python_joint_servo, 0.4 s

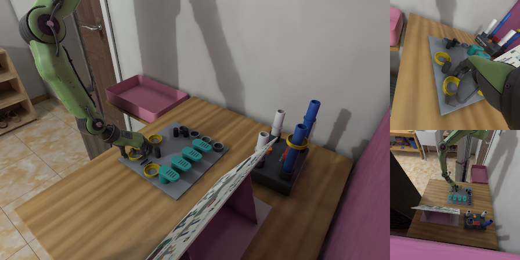R joints -53 39 65 29 48, 49 -445 25, 6 14 -99, 99 -10 4, 65, tips 15 6 124, 24 86 125, 7 87 125, -10 40 66. Torso joints 913. Base. Camera 13 -1159 662, 28 74 -61, 94 -35 0
arm.servo_j([-0.932, 0.684, 1.142, 0.506, 0.844])
arm.gripper.move(0.065)
arm.move_thumb(0.015, 0.006, 0.124)
arm.move_index(0.024, 0.086, 0.125)
arm.move_middle(0.007, 0.087, 0.125)
arm.move_ring(-0.010, 0.040, 0.066)
torso.move(0.913)
base.move(0.000, 0.000, 0.000)

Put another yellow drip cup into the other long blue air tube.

arm.servo_j([-0.932, 0.685, 1.141, 0.508, 0.845])
arm.gripper.move(0.050)
arm.move_thumb(0.015, 0.013, 0.124)
arm.move_index(0.024, 0.077, 0.125)
arm.move_middle(0.007, 0.079, 0.125)
